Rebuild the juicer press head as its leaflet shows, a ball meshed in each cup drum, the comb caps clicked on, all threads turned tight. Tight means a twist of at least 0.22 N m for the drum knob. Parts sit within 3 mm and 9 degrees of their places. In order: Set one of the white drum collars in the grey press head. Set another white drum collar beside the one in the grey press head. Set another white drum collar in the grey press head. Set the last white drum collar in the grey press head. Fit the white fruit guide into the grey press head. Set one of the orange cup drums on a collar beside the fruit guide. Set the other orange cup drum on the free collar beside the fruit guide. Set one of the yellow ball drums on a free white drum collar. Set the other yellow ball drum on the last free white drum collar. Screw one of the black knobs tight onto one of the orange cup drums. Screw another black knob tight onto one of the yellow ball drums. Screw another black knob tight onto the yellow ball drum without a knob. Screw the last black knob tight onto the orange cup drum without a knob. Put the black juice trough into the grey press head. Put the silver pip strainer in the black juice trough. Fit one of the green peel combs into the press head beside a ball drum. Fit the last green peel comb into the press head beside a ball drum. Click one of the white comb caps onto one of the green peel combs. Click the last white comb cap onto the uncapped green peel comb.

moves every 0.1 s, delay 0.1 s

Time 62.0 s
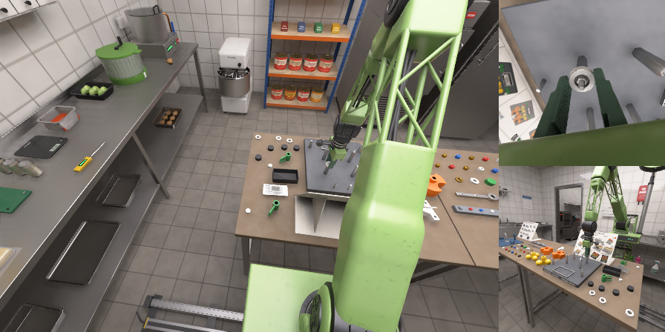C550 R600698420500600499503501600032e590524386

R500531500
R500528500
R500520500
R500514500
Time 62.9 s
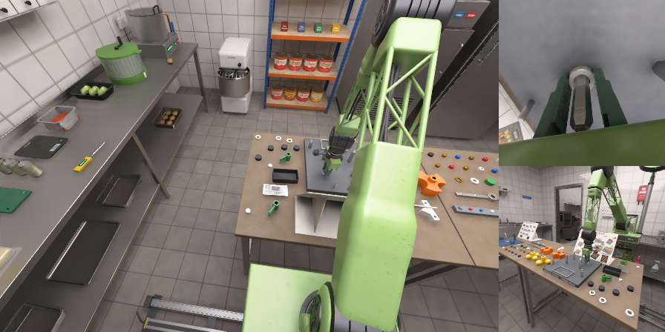C550 R600714420500600499503501600032e593538396

hold
hold
hold
R500495500
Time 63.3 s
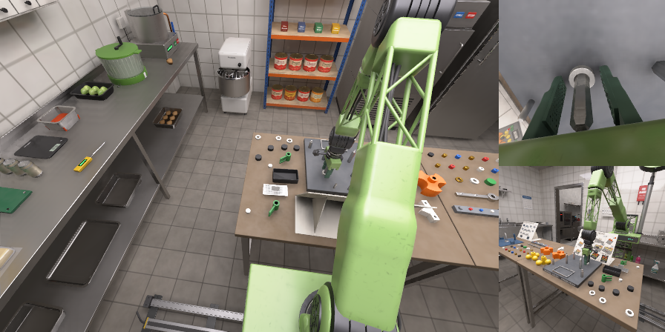C550 R600714420500600499503501600048e593538396

R500487500
R500476500
R500466500
R500459500
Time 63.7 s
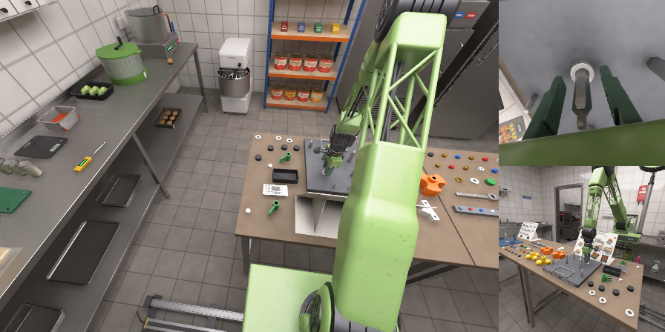C550 R600709420500600499503501600048e592533393

R500456500
R494462506
R482472516500501500500
R470486526
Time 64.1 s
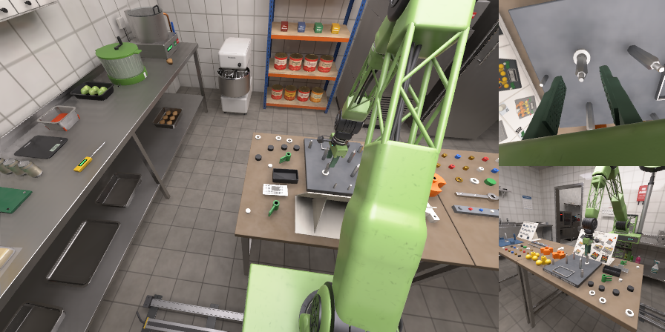C550 R599691421500600500503500600048e588520383

R462498533500501500500
R460506536500502500500
R459510537500502500500
R459511536500502500500
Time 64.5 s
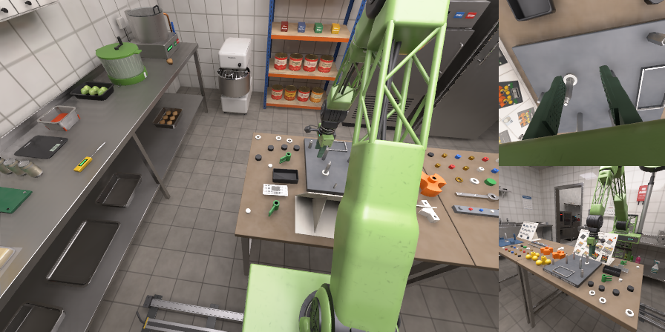C550 R584689434500600500505500600048e576520386

R459511536
R460512536501502500500
R460512536501502500500
R460512535500502500500
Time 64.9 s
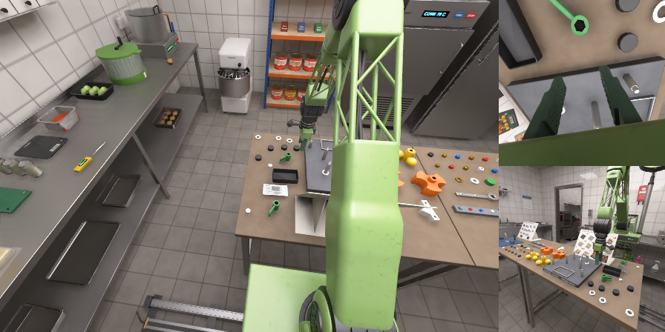C550 R567693449500600500508500600048e563528395

R459512536
R460513536501502500500
R460513536
R460514536501502501500
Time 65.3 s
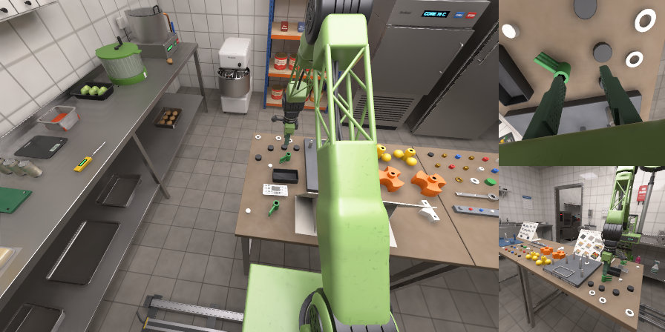C550 R550699464501600499510501599048e550538402

R460514536
R460514536500502500500
R460514535
R462514534501501500500
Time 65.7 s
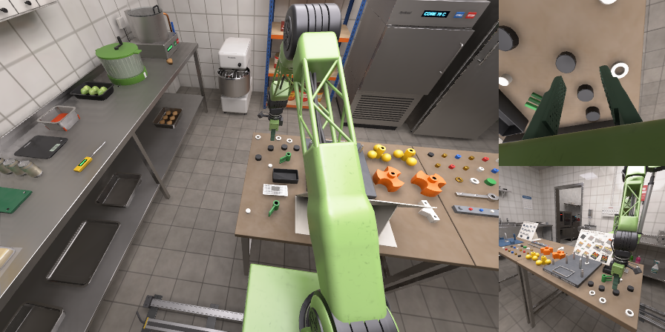C550 R532704480500600499513501599048e539550409

R465513531501502500500
R472510525
R480507518
R489504510
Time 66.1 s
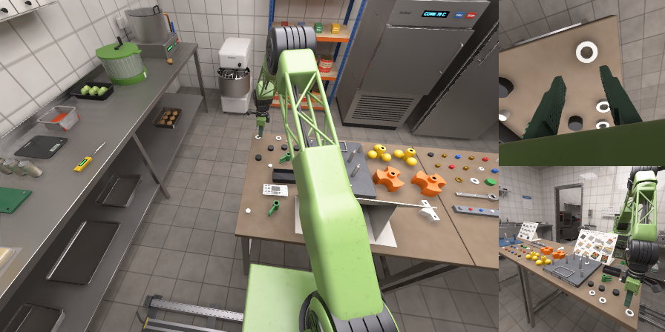C550 R518710493501600499515501599048e529563414

hold
hold
hold
hold
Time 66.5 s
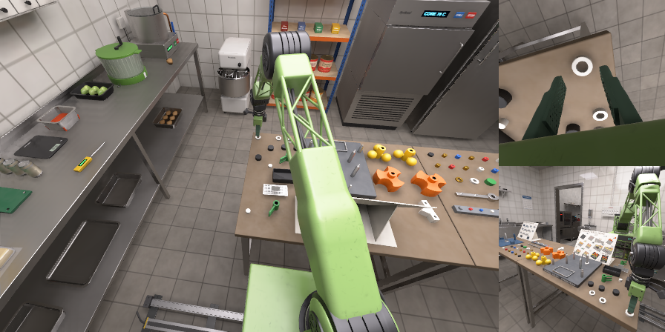C550 R515711496501600500515500599048e527566415

hold
hold
R501500500
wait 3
R500506500
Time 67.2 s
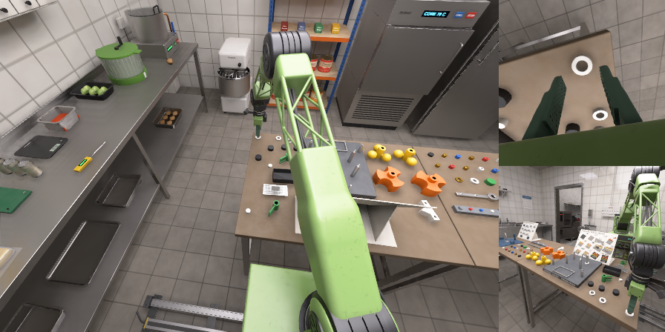C550 R515711496501600500515500599048e528565415

R500513501
R500519501
R500520501500500501500
R500518500
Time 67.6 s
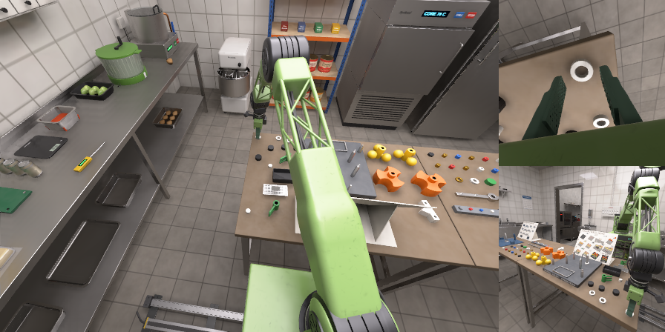C550 R515717496501600500515500599048e527569417

R500514500
R500507500
hold
R500500500
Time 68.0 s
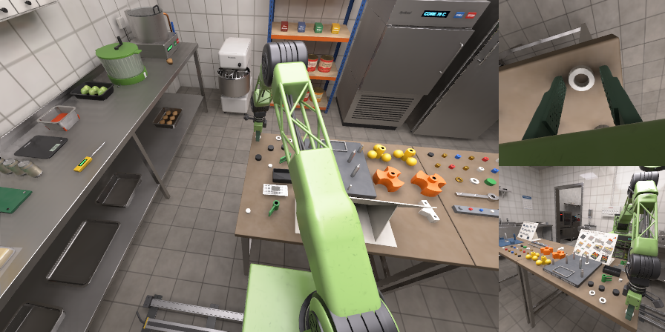C550 R515722496500600500515500599048e528573419

hold
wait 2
R500500500500500500460
R500500500500500500460
R500500500500500500460
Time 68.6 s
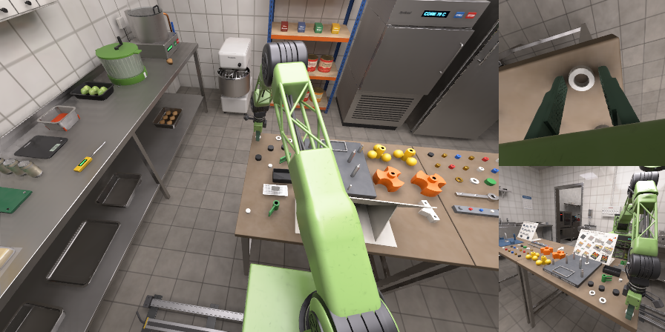C550 R515722496500600500515500599040e528573419

R500500500500500500466
hold
hold
R500495500
